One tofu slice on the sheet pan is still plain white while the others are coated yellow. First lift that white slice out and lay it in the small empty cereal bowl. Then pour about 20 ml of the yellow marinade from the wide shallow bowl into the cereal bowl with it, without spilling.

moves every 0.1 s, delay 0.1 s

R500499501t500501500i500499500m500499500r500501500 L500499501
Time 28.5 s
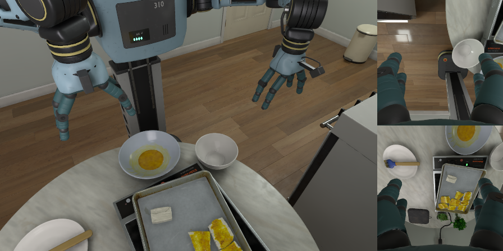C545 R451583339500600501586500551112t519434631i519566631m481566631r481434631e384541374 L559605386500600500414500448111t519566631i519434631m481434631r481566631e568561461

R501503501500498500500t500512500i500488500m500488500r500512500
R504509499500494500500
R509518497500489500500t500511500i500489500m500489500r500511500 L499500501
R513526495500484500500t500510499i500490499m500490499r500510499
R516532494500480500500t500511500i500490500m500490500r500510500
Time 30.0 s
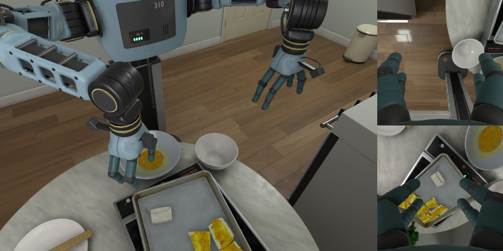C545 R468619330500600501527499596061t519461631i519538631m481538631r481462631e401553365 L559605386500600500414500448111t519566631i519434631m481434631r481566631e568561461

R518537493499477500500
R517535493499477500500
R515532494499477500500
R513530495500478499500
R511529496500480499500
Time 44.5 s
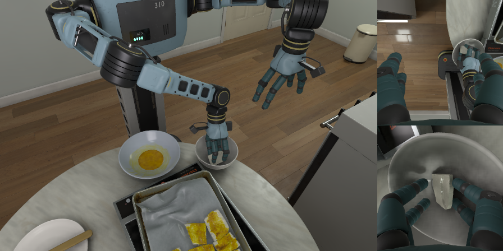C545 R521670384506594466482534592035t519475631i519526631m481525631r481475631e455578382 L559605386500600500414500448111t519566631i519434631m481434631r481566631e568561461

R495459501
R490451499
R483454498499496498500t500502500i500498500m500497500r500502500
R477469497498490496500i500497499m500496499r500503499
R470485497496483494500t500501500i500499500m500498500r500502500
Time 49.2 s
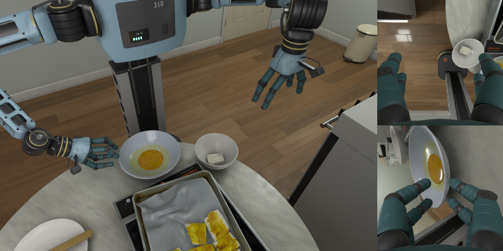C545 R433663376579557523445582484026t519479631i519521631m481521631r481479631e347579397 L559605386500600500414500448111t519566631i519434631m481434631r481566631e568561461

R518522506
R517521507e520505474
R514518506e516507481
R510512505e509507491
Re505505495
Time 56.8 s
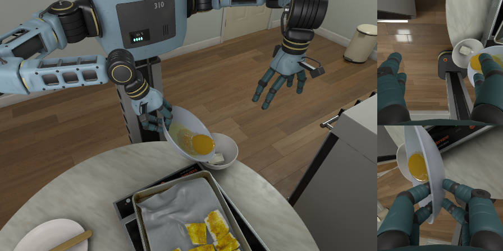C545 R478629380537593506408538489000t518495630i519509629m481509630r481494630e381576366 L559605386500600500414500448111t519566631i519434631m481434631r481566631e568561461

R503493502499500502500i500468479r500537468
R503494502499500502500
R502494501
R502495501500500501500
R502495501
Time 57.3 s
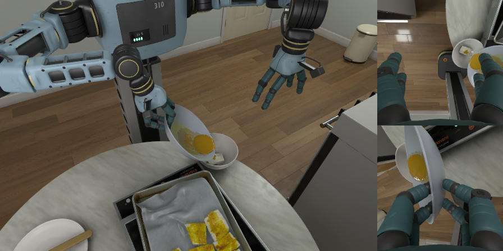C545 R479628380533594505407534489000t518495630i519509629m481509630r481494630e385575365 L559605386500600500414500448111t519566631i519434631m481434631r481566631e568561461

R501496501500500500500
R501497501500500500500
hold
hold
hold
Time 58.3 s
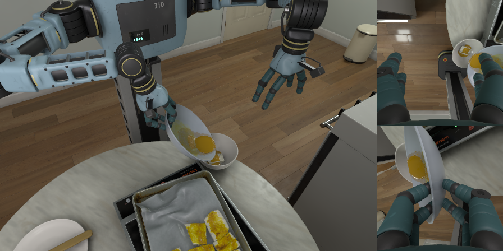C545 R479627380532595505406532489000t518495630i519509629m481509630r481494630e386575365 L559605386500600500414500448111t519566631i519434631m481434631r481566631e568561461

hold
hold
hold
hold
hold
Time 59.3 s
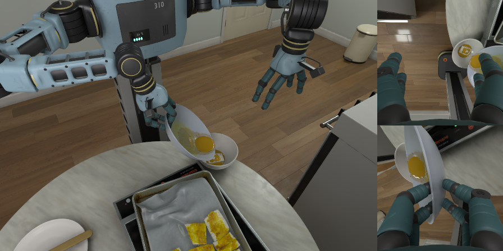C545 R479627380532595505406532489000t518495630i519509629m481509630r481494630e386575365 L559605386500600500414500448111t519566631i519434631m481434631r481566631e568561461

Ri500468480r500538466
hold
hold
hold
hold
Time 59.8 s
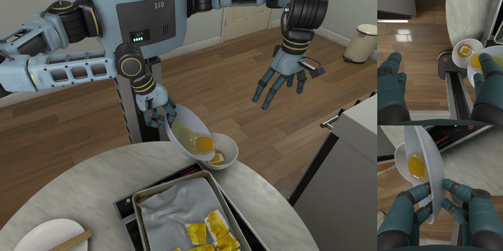C545 R479627380532595505406532489000t518495630i519509629m481509630r481494630e386575365 L559605386500600500414500448111t519566631i519434631m481434631r481566631e568561461

hold
hold
hold
hold
hold
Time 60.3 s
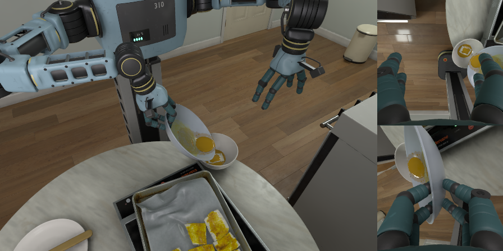C545 R479627380532595505406532489000t518495630i519509629m481509630r481494630e386575365 L559605386500600500414500448111t519566631i519434631m481434631r481566631e568561461

hold
hold
R499499501
R495503500500500495500
R491508500501500491500
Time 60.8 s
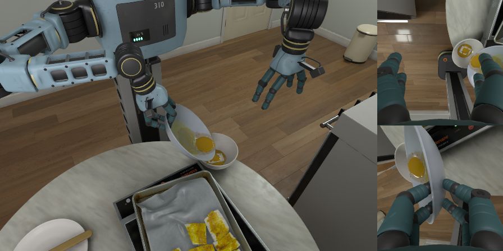C545 R479627380533594505406533489000t518495630i519509629m481509630r481494630e386575365 L559605386500600500414500448111t519566631i519434631m481434631r481566631e568561461

R486514499502500486500
R483517499502500484500
R482519499502500482500
R483519500502500482500m499465476r500538465
R485518500502500482500
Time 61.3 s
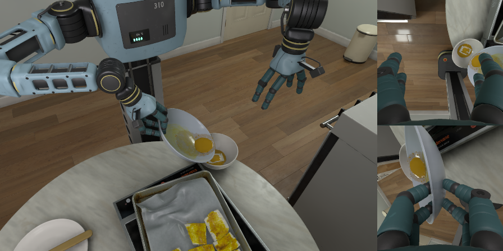C545 R474635380551586507415552490000t518495630i519509629m481509630r481494630e370579373 L559605386500600500414500448111t519566631i519434631m481434631r481566631e568561461

R484517500503500482500
R478517500503499482500
R470517499503497483500
R460517498503495484500
R452517497502494485500
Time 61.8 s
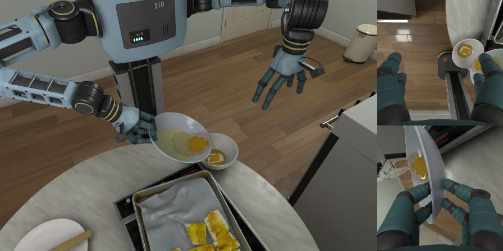C545 R464642379569571513429570490000t518495630i519509629m481509630r481494630e355579386 L559605386500600500414500448111t519566631i519434631m481434631r481566631e568561461

R448517497502493486500
R448517497502493486500
R453519498502493487500
R460523498502493487500
R472531499500495491500
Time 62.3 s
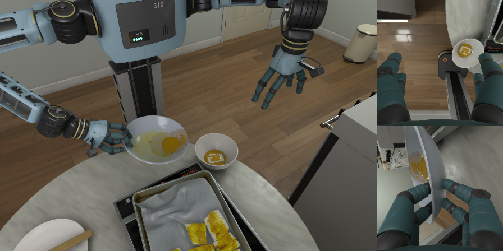C545 R443652378579556522445583487000t518495630i519509629m481509630r481494630e346575397 L559605386500600500414500448111t519566631i519434631m481434631r481566631e568561461

R483538500499497496500
R493541501
R498540501499499502500
R500532501
R500524502499500501500
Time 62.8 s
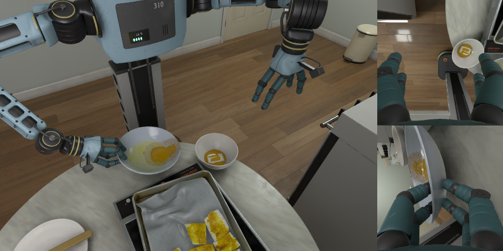C545 R440667378579557523445582485000t518495630i519509629m481509630r481494630e351580391 L559605386500600500414500448111t519566631i519434631m481434631r481566631e568561461

R500517502
R500513502
R500509502
R500504501
hold
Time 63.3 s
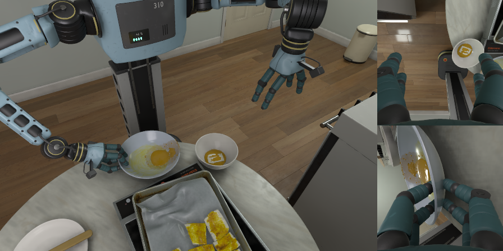C545 R440673378579557523445582484000t518496629i519510629m481509630r481494630e353582388 L559605386500600500414500448111t519566631i519434631m481434631r481566631e568561461

hold
hold
hold
hold
R501498501
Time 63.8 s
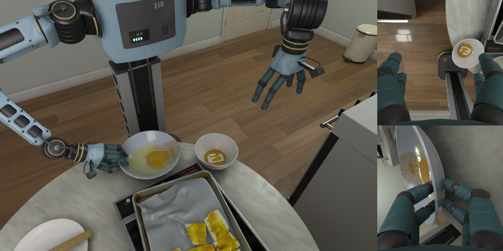C545 R440673378579557523445582484000t518496629i519510629m481509630r481494630e353582388 L559605386500600500414500448111t519566631i519434631m481434631r481566631e568561461

hold
hold
hold
hold
R501499501500500500500t500516491i499479490m499477488r500526482
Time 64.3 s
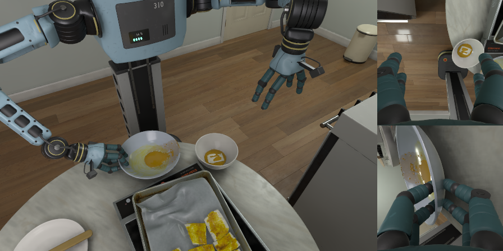C545 R440673378579557523445582484000t518496629i519510629m481509630r481494629e353582388 L559605386500600500414500448111t519566631i519434631m481434631r481566631e568561461

Rt500503499i500496499m500496499r500505498
Rt500498500i500502500m500502500r500498500
Rt500496500i500503500m500503500r500496500
Rt500490500i500508500m500507500r500492500
Rt500487500i500511500m500509499r500488500
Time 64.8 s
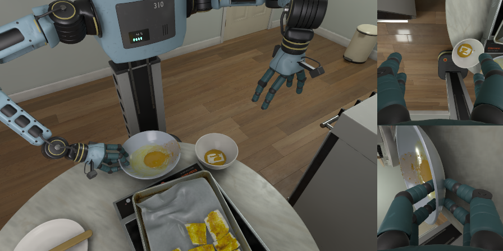C545 R440672378579557523445582484007t518491630i519514630m481513631r481490630e353582388 L559605386500600500414500448111t519566631i519434631m481434631r481566631e568561461

Rt500490501m500509500r500491501
Ri500502501m500503500
R498497501i500498501
R492490499
R486482497
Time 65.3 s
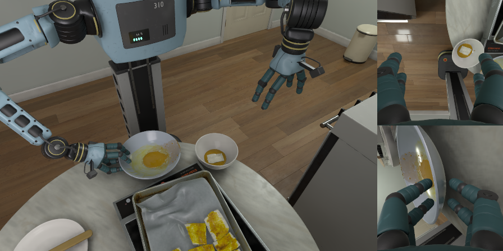C545 R440672378579557523445582484023t518481631i519520631m481519631r481482631e353582389 L559605386500600500414500448111t519566631i519434631m481434631r481566631e568561461

R481474495
R477467494
R475461494r500499500
R473456493t500490500i500510500m500510500r500489500e480481535
R473454493t500481500i500519500m500519500r500480500
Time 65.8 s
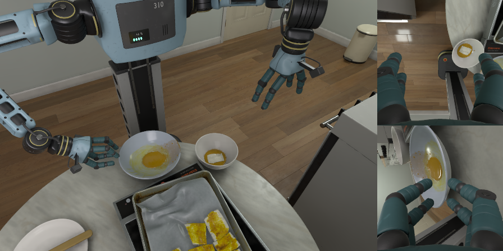C545 R430658375579557522445582484025t518479631i519520631m481520631r481480631e345574399 L559605386500600500414500448111t519566631i519434631m481434631r481566631e568561461

R476456493r500482500
R480464496
R487474497
R493485499
hold
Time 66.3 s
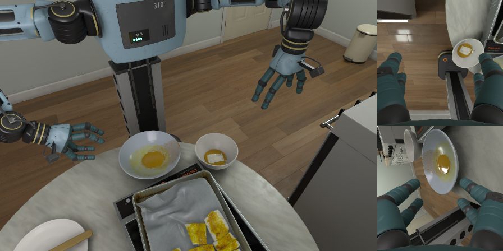C545 R423645373579557522445582484059t518462631i519538631m481537631r481462631e341569410 L559605386500600500414500448111t519566631i519434631m481434631r481566631e568561461

hold
hold
hold
hold
hold
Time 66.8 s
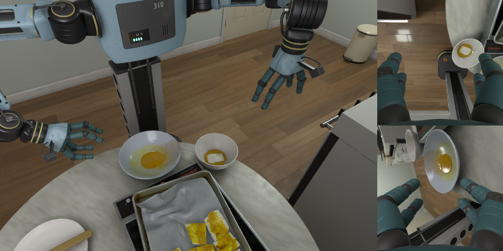C545 R422644373579557523445582484059t518462631i519538631m481538631r481462631e341569410 L559605386500600500414500448111t519566631i519434631m481434631r481566631e568561461

hold
hold
hold
hold
hold
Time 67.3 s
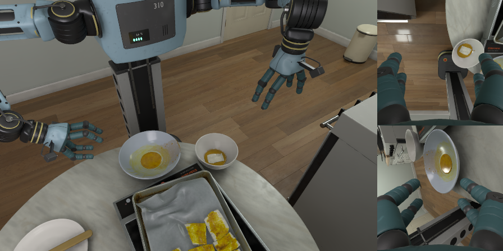C545 R423644373579557523445582484059t518462631i519538631m481538631r481462631e341569410 L559605386500600500414500448111t519566631i519434631m481434631r481566631e568561461

hold
hold
hold
hold
hold
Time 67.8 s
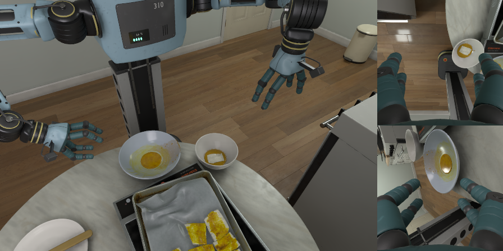C545 R423644373579557523445582484059t518462631i519538631m481538631r481462631e341569410 L559605386500600500414500448111t519566631i519434631m481434631r481566631e568561461

hold
hold
hold
hold
hold
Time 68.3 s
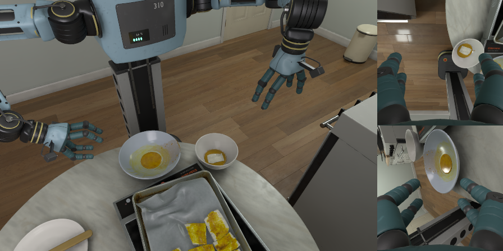C545 R423644373579557523445582484059t518462631i519538631m481538631r481462631e341569410 L559605386500600500414500448111t519566631i519434631m481434631r481566631e568561461

hold
hold
hold
hold
hold
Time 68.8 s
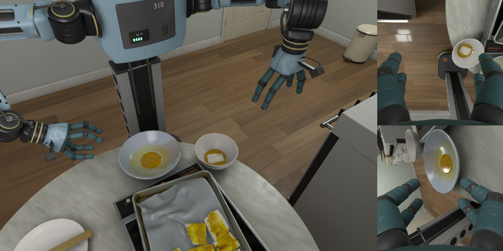C545 R423644373579557523445582484059t518462631i519538631m481538631r481462631e341569410 L559605386500600500414500448111t519566631i519434631m481434631r481566631e568561461

hold
hold
hold
hold
hold
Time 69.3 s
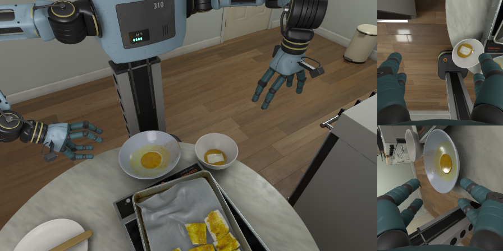C545 R423644373579557523445582484059t518462631i519538631m481538631r481462631e341569410 L559605386500600500414500448111t519566631i519434631m481434631r481566631e568561461

hold
hold
hold
hold
hold
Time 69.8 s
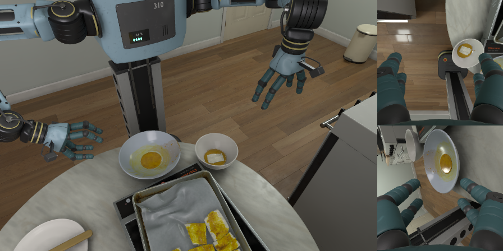C545 R423644373579557523445582484059t518462631i519538631m481538631r481462631e341569410 L559605386500600500414500448111t519566631i519434631m481434631r481566631e568561461

hold
hold
hold
hold
hold
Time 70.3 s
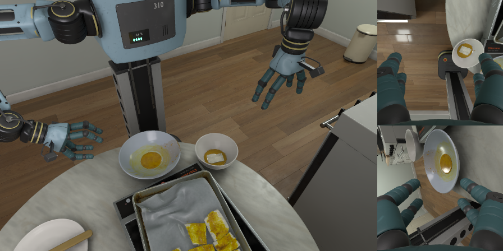C545 R423644373579557523445582484059t518462631i519538631m481538631r481462631e341569410 L559605386500600500414500448111t519566631i519434631m481434631r481566631e568561461

hold
hold
hold
hold
hold
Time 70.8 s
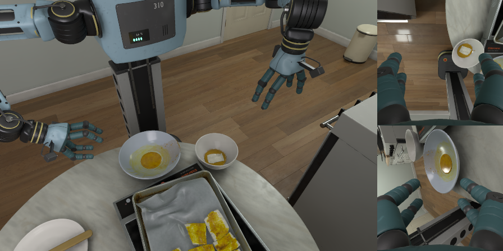C545 R423644373579557523445582484059t518462631i519538631m481538631r481462631e341569410 L559605386500600500414500448111t519566631i519434631m481434631r481566631e568561461

hold
hold
hold
hold
hold
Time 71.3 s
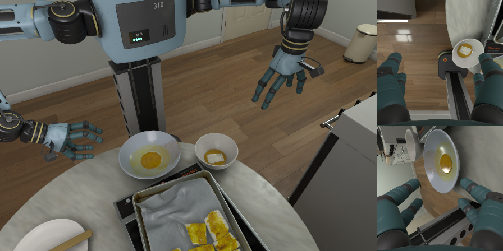C545 R423644373579557523445582484059t518462631i519538631m481538631r481462631e341569410 L559605386500600500414500448111t519566631i519434631m481434631r481566631e568561461

hold
hold
hold
hold
hold
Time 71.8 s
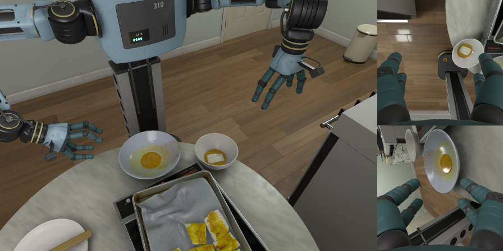C545 R423644373579557523445582484059t518462631i519538631m481538631r481462631e341569410 L559605386500600500414500448111t519566631i519434631m481434631r481566631e568561461

hold
hold
hold
hold
hold
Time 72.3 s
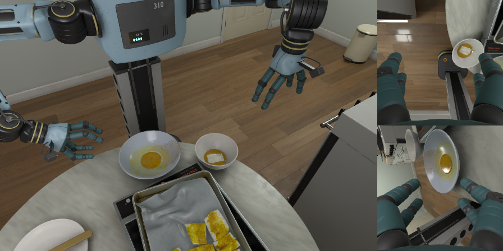C545 R423644373579557523445582484059t518462631i519538631m481538631r481462631e341569410 L559605386500600500414500448111t519566631i519434631m481434631r481566631e568561461

done
